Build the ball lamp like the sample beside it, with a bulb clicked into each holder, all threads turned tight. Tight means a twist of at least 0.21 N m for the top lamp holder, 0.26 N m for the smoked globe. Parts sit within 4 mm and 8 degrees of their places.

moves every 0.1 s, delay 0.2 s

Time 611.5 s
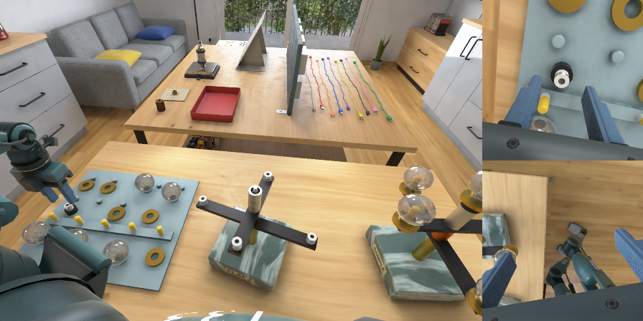C542 R632552244500600500517500402110e624531177 L377630353500600500599500489045e377544284 E528542

L499511500
hold
hold
L500500500499500500480
hold
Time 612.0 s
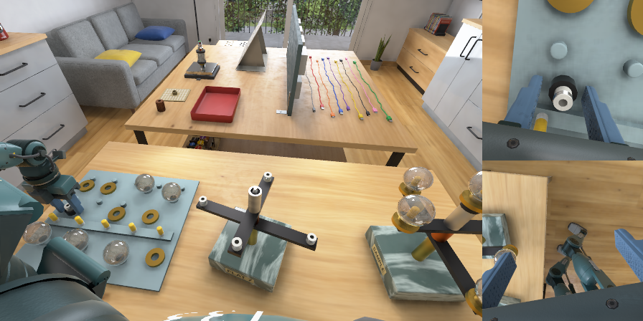C542 R632552244500600500518500402110e624531177 L377639353500600500599500489045e380542291 E528542

hold
hold
hold
hold
L501498500500500500494
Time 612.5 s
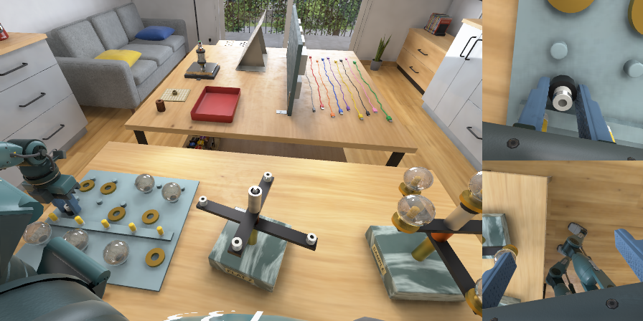C542 R632552244500600500517500402110e624531177 L377639353500600499599500489029e380542291 E528542

L501489500
L504479500500499500500
L516470497500496499500
L530464496500493500500
L541463494500491500500
L548466492500490500500e497502489
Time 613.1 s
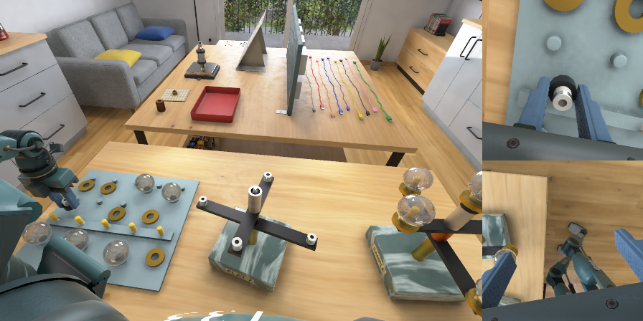C542 R632552244500600500517500402110e624531177 L380631353500600500600500491029e378542286 E528542

L551468490500490500500e498502493
L552469490499490500500e500501500
L552471488499489499500e501501504
L553472487499489499500
L553472486499490500500
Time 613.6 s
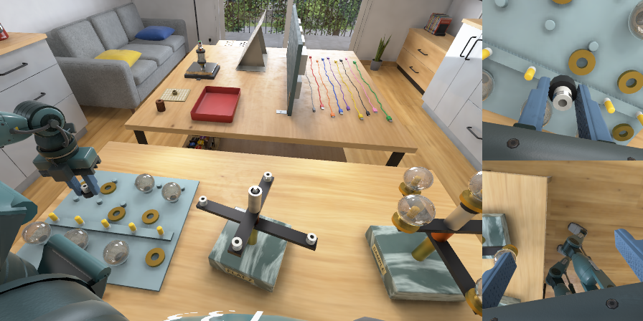C542 R632552244500600500517500402110e624531177 L405613348499600500600501509029e376542280 E528542

L553473486499490500500
L553474485500490499500
L553474483500489499500
L553475482499489500500
L553477483499490500500
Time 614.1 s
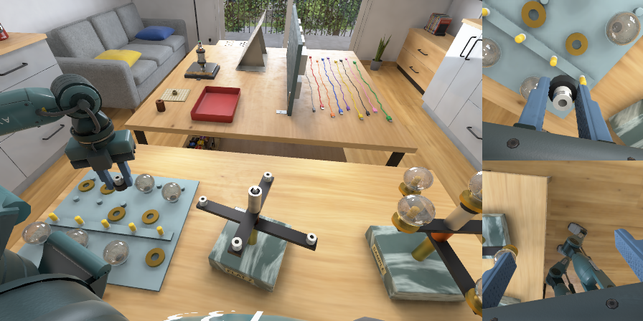C542 R632552244500600500517500402110e624531177 L434598340500600500596500528029e379541288 E528542

L554479483499490500500
L555480483500489500500
L555481483500489500500e537484543
L555482484499490499500e543479541
L556483485500490499500
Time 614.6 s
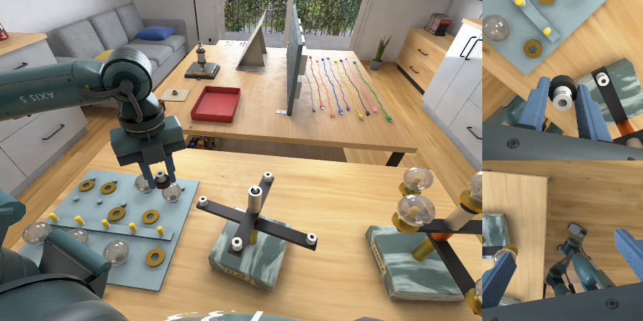C542 R632552244500600500517500402110e624531177 L463585331499600500589501546029e391537310 E528542

L556486486500489500500
L556487487500489500500
L553488488500490499500
L544491490500492499500
L533494493500494499500
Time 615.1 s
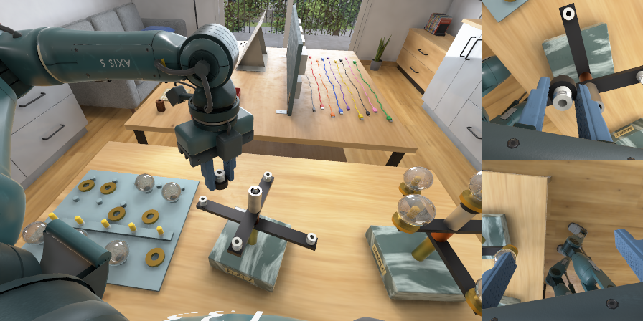C542 R632552244500600500517500402110e624531177 L493576323499600500578501562029e419526330 E528542

L518497496
hold
hold
hold
hold
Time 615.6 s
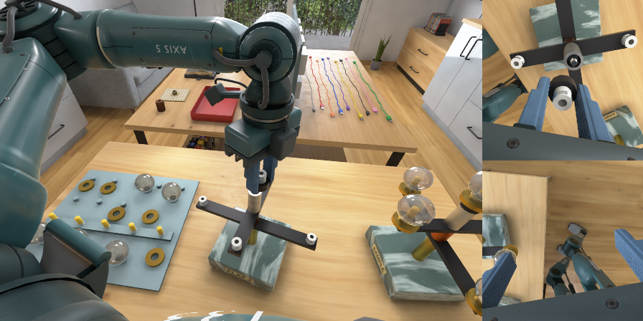C542 R632552244500600500518500402110e624531177 L508573319500600500572500569029e434523335 E528542

hold
L498506508
L496513515
L496517513
L498518507e498505500
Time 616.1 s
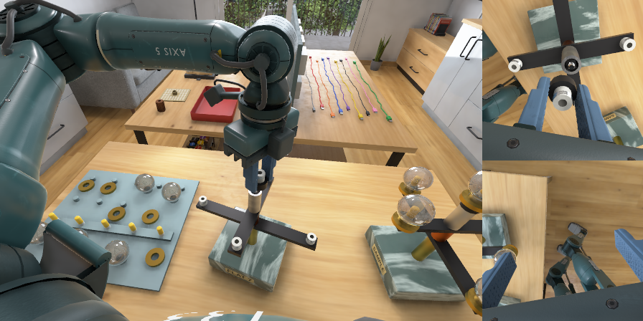C542 R632552244500600500517500402110e624531177 L508575321500600500572500569029e433523335 E528542

L500513503
L500506501500500500500
L500504500
L500504500
hold
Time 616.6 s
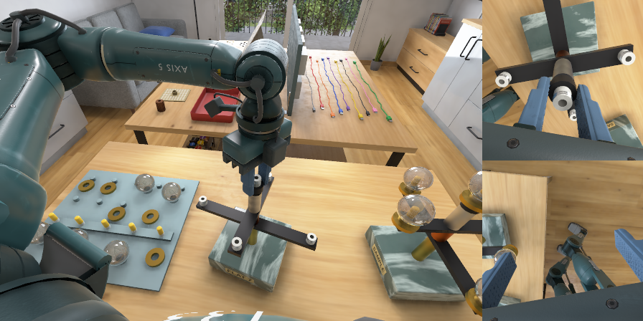C542 R632552244500600500517500402110e624531177 L507582324500600500572500569029e432526335 E528542

hold
L500502500500507500500
L500501500500516500500
L500501500500531500500
L500501500500545500500
L500501500500552500500
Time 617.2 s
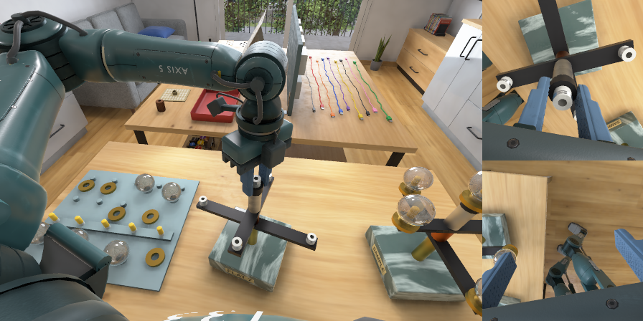C542 R632552244500600500517500402110e624531177 L507582324500600500579500561029e432527335 E528542

L500501500500553499500e500502500
L500501500500553499500
L500501500500553499500
L500501500500553499500
L500501500500553499500
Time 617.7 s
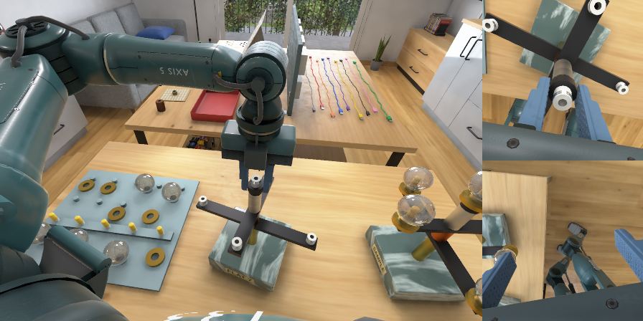C542 R632552244500600500517500402110e624531177 L507582324500600500597500475029e432528335 E528542

L500501500499553499500e499502500
L500501500499553499500
L500501500500553499500
L500500500500553500500
L500500500500553500500
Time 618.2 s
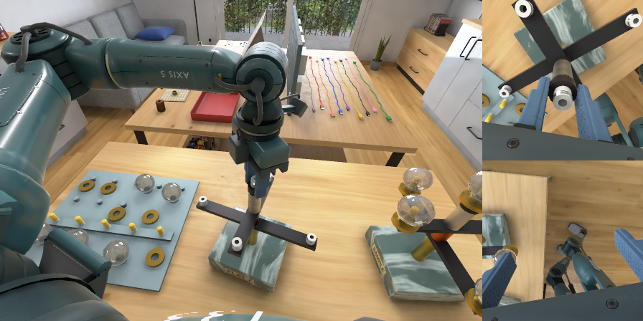C542 R632552244500600500518500402110e624531177 L507582324500600500533500405029e432531335 E528542

L500500500500553499500
L500500501499553499500e498502500
L500500501499552500500
L500500501500552500500
L500500501500553499500
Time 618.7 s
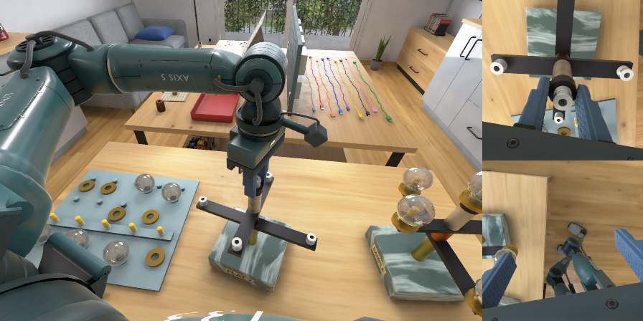C542 R632553244500600500517500402110e624531177 L507583324500600500439500421029e432533335 E528542

L500500501500553499500e499501500
L500500501500552499500
L500500500500552499500
L500500500500553499500
L500499500500553499500
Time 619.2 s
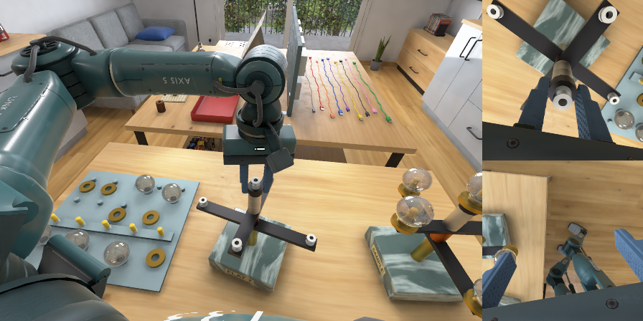C542 R632553244500600500517500402110e624532177 L507583325500600499400500506029e432535336 E528542

L500499500500553499500e500498499
L500498500500553499500
L500497500500549499500
L500497500500531499500
hold
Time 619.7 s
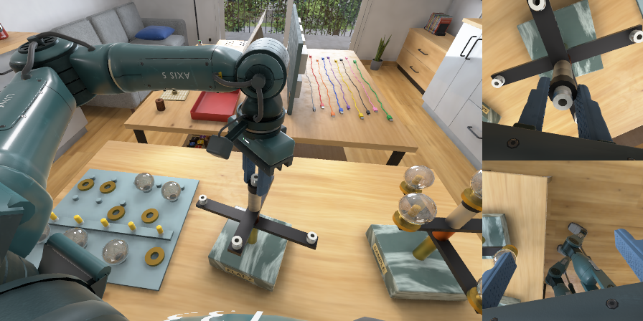C542 R632551244500600500517500402110e624531178 L507581324500600500450500586029e432533336 E528542

hold
L500497500500500500500
L500498500500499500510
L500499500500493500509
L500502500500485500500
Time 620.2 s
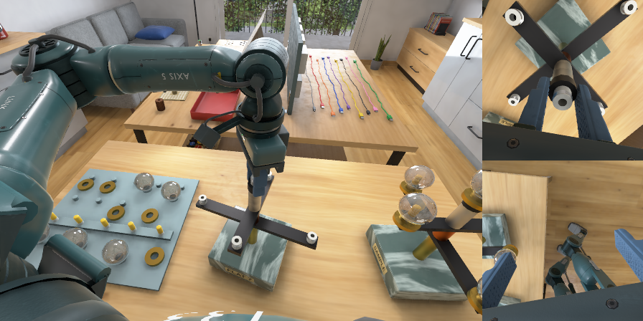C542 R632551244500600500517500402110e624531177 L507581324500600500475500597029e432534336 E528542

L500503500500469501500
L499501500499454501500
L500500500500448500500
L500500500500447500500e500494499
L500500500500446501500
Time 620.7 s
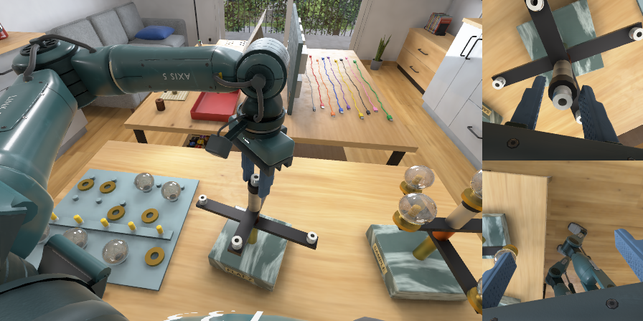C542 R632551244500600500518500402110e624531178 L507581324500600500436500577038e432534336 E528542

L500500500500446501500
L500500499500447500500
L500500499500447500500
L499500500500446500500
L500500500500446501500e500493499
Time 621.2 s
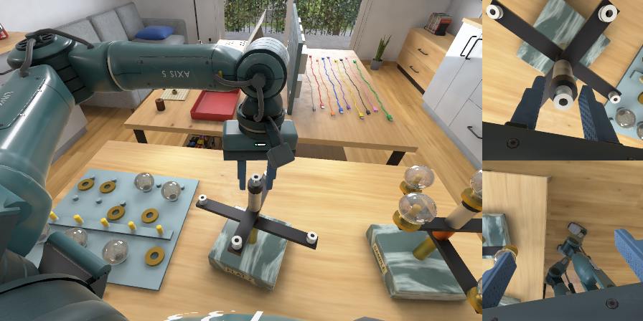C542 R632551244500600500517500402110e624531178 L507581324500600500401500488038e432532335 E528542

L500500500500446501500
L500500500500446500500
L500500500500447500500
L500500500500447501500
L500500500500446501500
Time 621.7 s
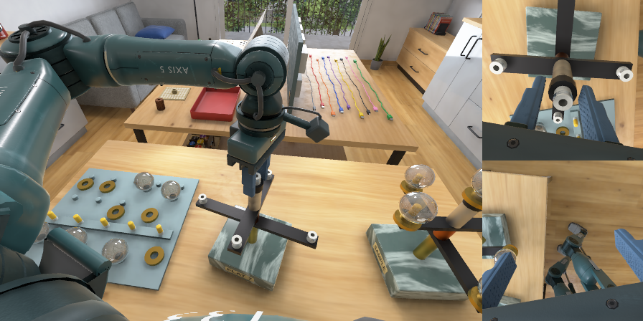C542 R632550244500600500517500402110e624530178 L507581324500600500457500410038e432530335 E528542

L500500500500446501500e500493499
L500500500500446500500
L500500500500447500500
L500500500500447501500
L500500500500446501500
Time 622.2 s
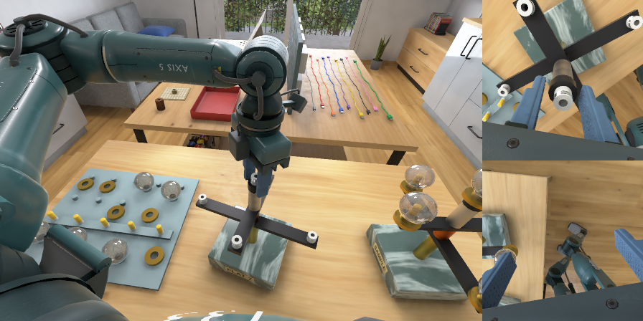C542 R632551244500600500518500402110e624530178 L507581324500600499553499415038e432528335 E528542

L500500500500446501500
L500500500500446501500e500495500
L500500500500447501500
L500500500501447501500
L500500500500446501500e499495499
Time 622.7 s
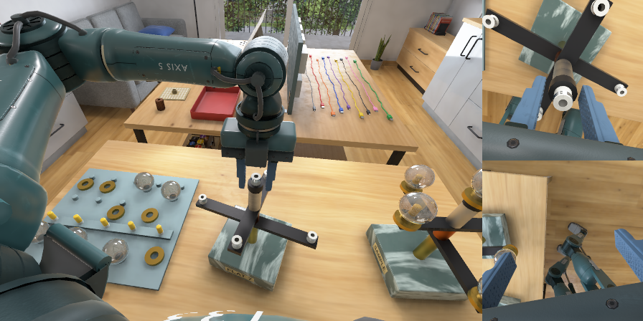C542 R632551244500600500517500402110e624530177 L507581324500600499600500499038e432527335 E528542

L500500500500450500500
L500500500500469500500
L500500500500489500500
L500500500500498500500
hold
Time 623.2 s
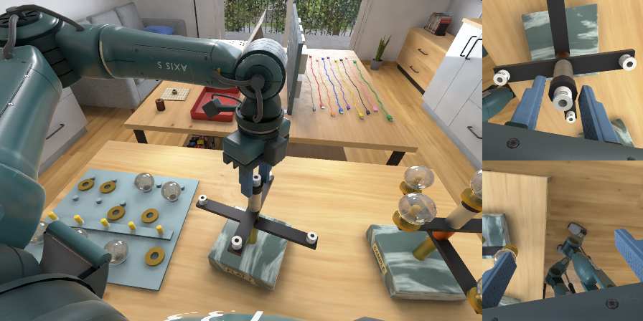C542 R632551244500600500517500402110e624530177 L507581324500600500566500575038e432525334 E528542

hold
L500500500500507500489
L500500500500516500500
L500500500500531500500
L500500500500545500500e501500500
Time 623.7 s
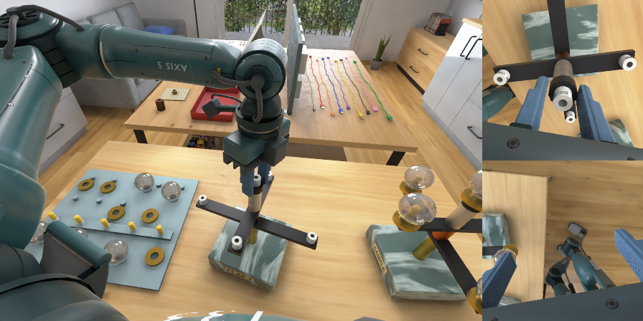C542 R632551244500600500517500402110e624530177 L507581324500600500570500571030e431525334 E528542

L500500500500552500500
L500500500500553499496
L500500500500553499500
L500500500500553499500
L500500500500553499500
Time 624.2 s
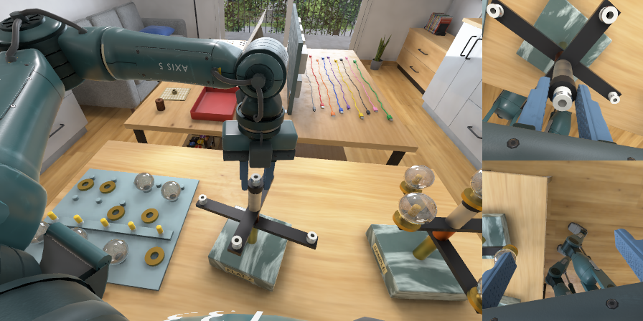C542 R632551244500600500517500402110e624530177 L507581324500600500600500494030e432526335 E528542

L500500500500553499500e499502500
L500500500499553499500
L500500500499553499500
L500500500500553499500
L500500500500553499500
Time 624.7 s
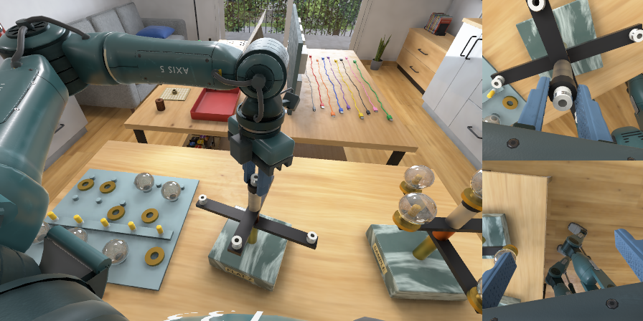C542 R632551244500600500518500402110e624530178 L507581324500600500550500413029e432528335 E528542

L500500500500553500500e501500500
L500500500500553500500
L500500500499554499500
L500500500499554499500
L500500500500553500500
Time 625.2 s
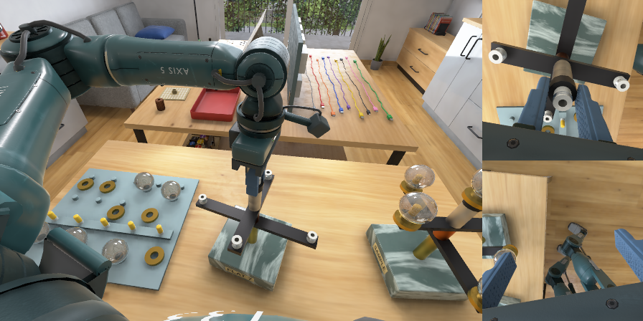C542 R632551244500600500517500402110e624530178 L507581324500600500455500411029e432530335 E528542

L500500500500553500500e500502501
L500500500500553499500
L500500500500553499500
L500500501500553499500
L500500501500553499500e500499499
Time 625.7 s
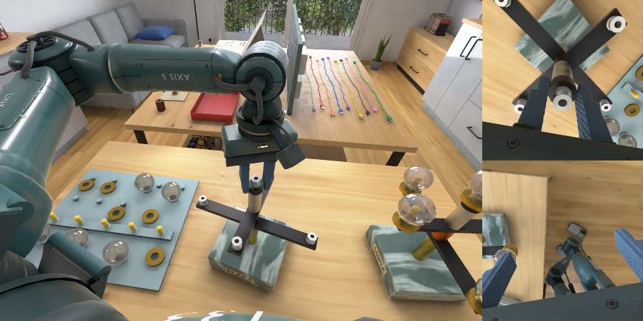C542 R632552244500600500518500402110e624531177 L507582324500600500401500489029e432533336 E528542

L500500501500553499500
L500500500500553499500
L500500500500553499500
L500500500500549499500
L500500500500531500500
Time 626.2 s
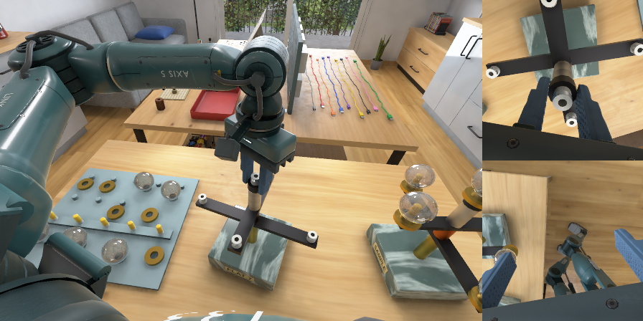C542 R632550244500600500517500402110e624530178 L507581324500600500436500577029e432533336 E528542

L500500500500512500500
hold
hold
L500500500500493500510
L500500500500484500509
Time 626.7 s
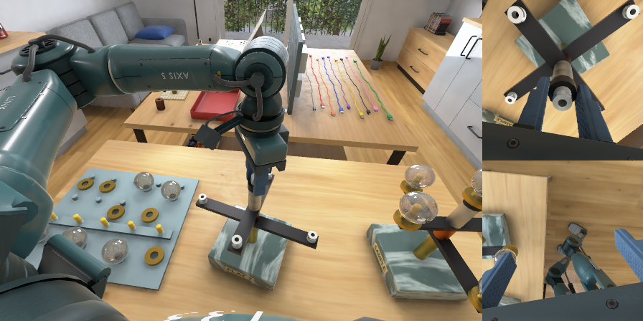C542 R632550244500600500518500402110e624530178 L507581324500600500470500595029e432534336 E528542

L500500500500468500500e499496500
L500500500500454501500
L500500500500448501500
L500501500500448500500e500496499
L500500500500447500500
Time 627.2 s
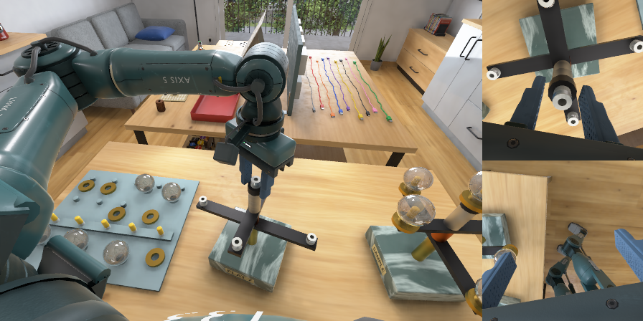C542 R632552244500600500518500402110e624531177 L507583324499600500425500566038e432535336 E528542

L500499500500447500500
L500499500500447500500
L500500500500447500500
L500500500500447501500e500496500
L500500500500447501500
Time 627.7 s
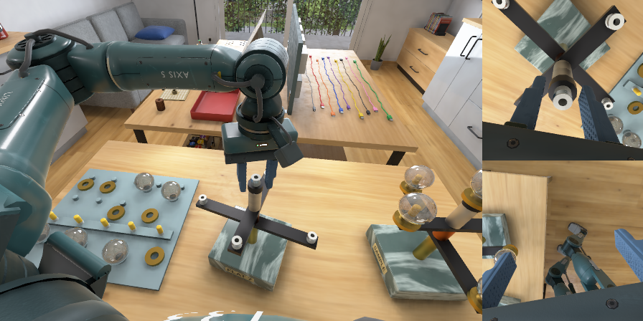C542 R632551244500600500517500402110e624530177 L507581324500600500404500474038e432532335 E528542

L500500500500447500500
L500500500500447500500e499496499
L500500500500447500500
L500500500500447501500
L500500500500447501500
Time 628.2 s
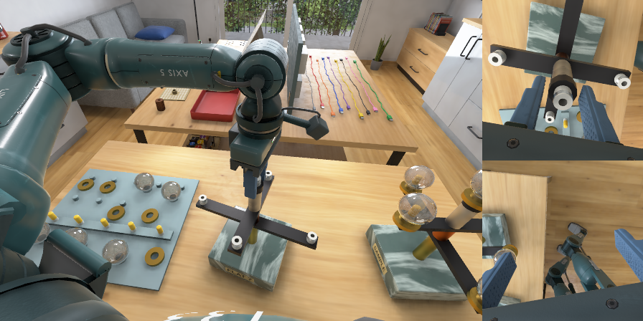C542 R632551244500600500517500402110e624530177 L507581324500600500469500405038e432531335 E528542

L500500500500447501500e501493499
L500500500500447500500
L500500500500447500500
L500500500500447501500
L500500500500447501500
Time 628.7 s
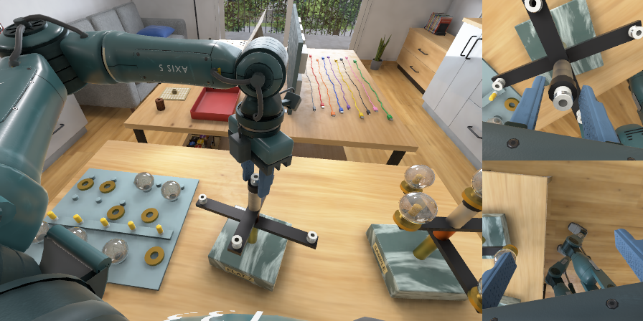C542 R632551244500600500517500402110e624530178 L507581324500600499563499422038e432528335 E528542

L500500500500447501500
L500500500500447501500e501493499
L500500500500447501500
L500500500500448501500
L500500500500448501500
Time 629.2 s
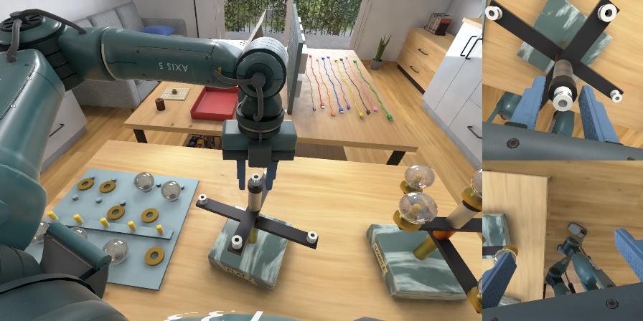C542 R632551244500600500518500402110e624530178 L507581324500600500600500510038e432526335 E528542

L500500500501451500500
L500500500501468500500
hold
L500500500
hold
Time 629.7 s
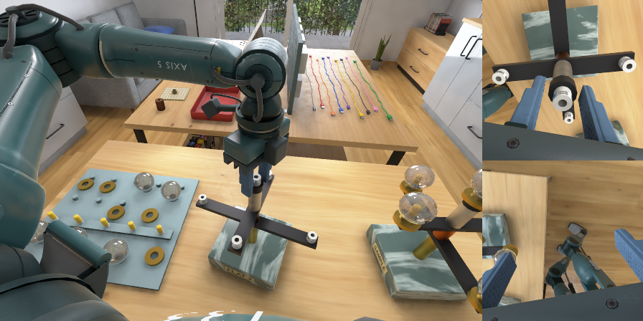C542 R632551244500600500518500402110e624530178 L507581325500600500565500576038e432525334 E528542

L500500500499501500489
L500500500499507500500
L500500500500516500500
L500500500500531500500
L500500500500545499496e500500500
L500500500500552499500
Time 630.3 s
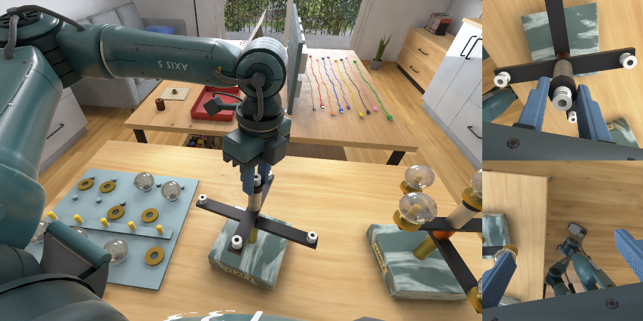C542 R632551244500600500517500402110e624530178 L507581324500600499573500568029e432525334 E528542

L500500500500553499500
L500500500500553499500
L500500500500553499500
L500500500500553499500
L500500500500553499500e499501500
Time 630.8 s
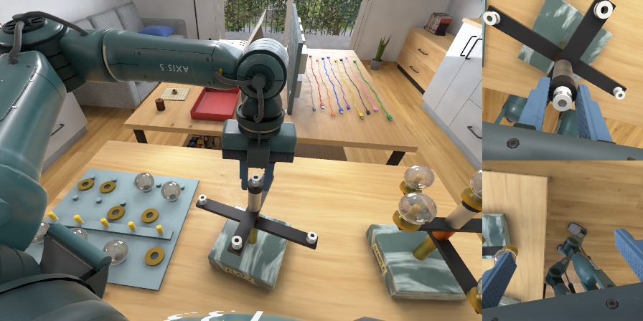C542 R632551244500600500518500402110e624530177 L507581324499600499599501483029e432527335 E528542

L500500500500553499500
L500500500499553499500
L500500500499553499500
L500500500499553499500
L499500500499553499500e497503500
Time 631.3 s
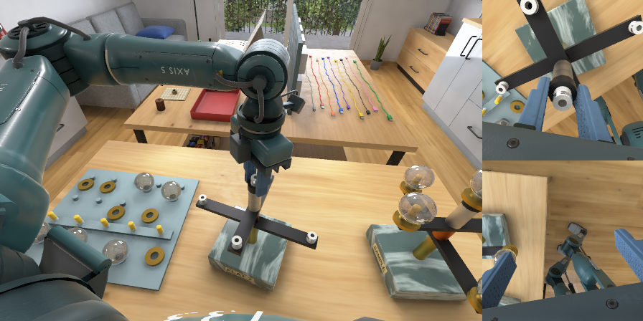C542 R632551244500600500517500402110e624530177 L507581324499600500540501408029e432529335 E528542

L499500500499553499500
L499500500499553500500
L500500500500553500500e502501500
L500500500500553500500
L500500500500553499500
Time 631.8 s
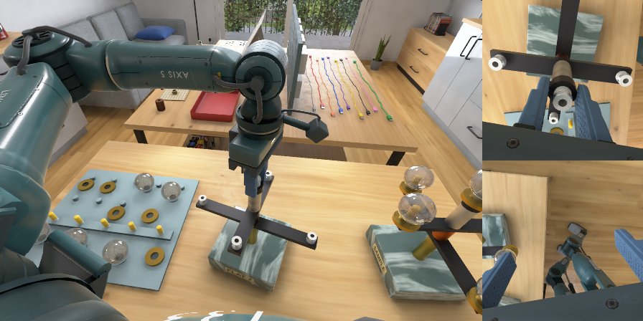C542 R632551244500600500518500402110e624530177 L507582324500600500446500416029e432532335 E528542

L500500501500553499500
L500500501500553499500e501501500
L500500501500553499500
L500500501500553499500
L500500501500553499500
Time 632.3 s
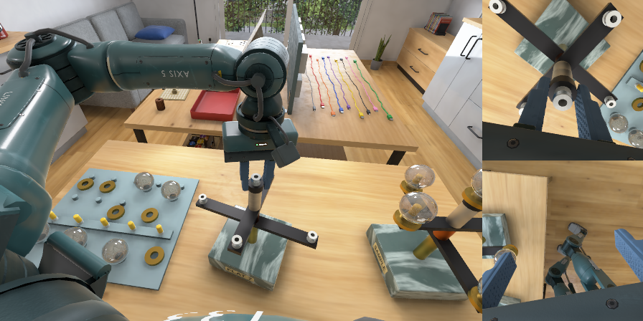C542 R632551244500600500517500402110e624530178 L507581324500600500400500499029e432532336 E528542

L500500501500553499500
L500500500500553499500e500502500
L500500500500550499500
L500500500500532499500
hold
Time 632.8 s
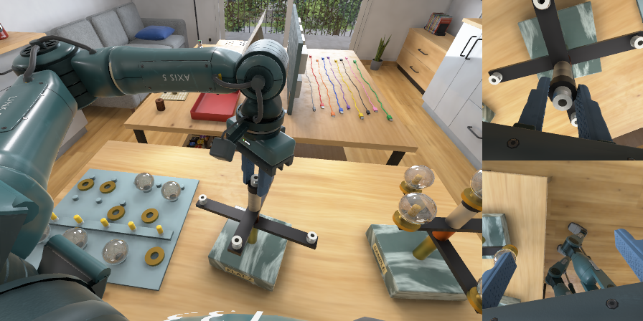C542 R632551244500600500518500402110e624530177 L507582324500600500444500583029e432534336 E528542

hold
hold
L500500500500493500510
L500500500500484500509
L500500500499469501500e500496500
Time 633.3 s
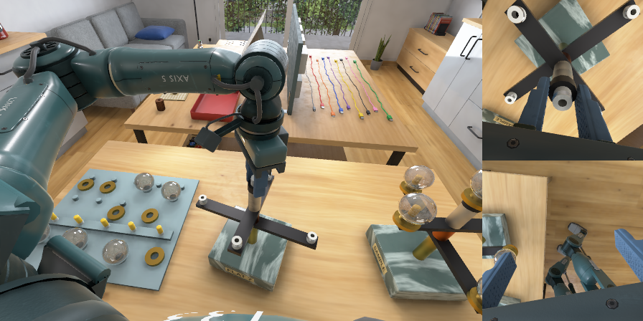C542 R632551244500600500518500402110e624530177 L507582324500600500469500595029e432535336 E528542

L500500500499455501500
L501500500500448500500
L500500500500447500500
L500500500500447501500e499497500
L500500500500447501500
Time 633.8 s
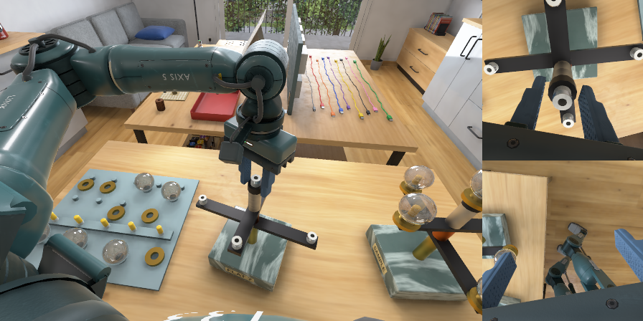C542 R632551244500600500517500402110e624530177 L507582324500600500419500558038e432534336 E528542

L500500500500447500500
L500500500500447500500e499495499
L500500500500447501500
L500500500500447501500
L500500500500447501500
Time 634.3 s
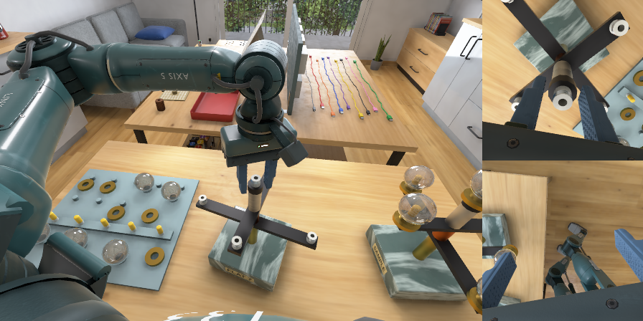C542 R632551244500600500517500402110e624530177 L507582324500600499407500464038e432532335 E528542

L500500500500447500500
L500500500501447500500e500494499
L500500500501447501500
L500500500500448501500
L500500500500448500500
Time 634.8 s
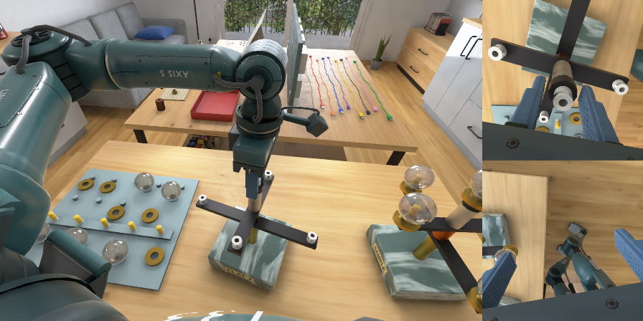C542 R632551244500600500517500402110e624530177 L507582324500600500479500402038e432530335 E528542

L500500500500447500500
L500500500500447501500e500495500
L500500500500447501500
L500500500500447500500
L500500500500447500500e498496499
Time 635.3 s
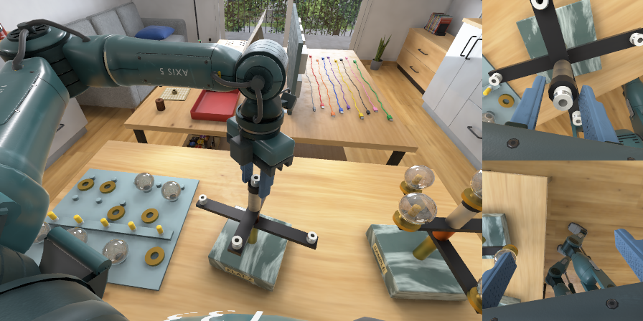C542 R632551244500600500518500402110e624530177 L507582324500600500569500428038e432529335 E528542

L500500500500447501500
L500500500500447501500
L500500500500447501500
L500500500500447500500e499495499
L500500500500451500500
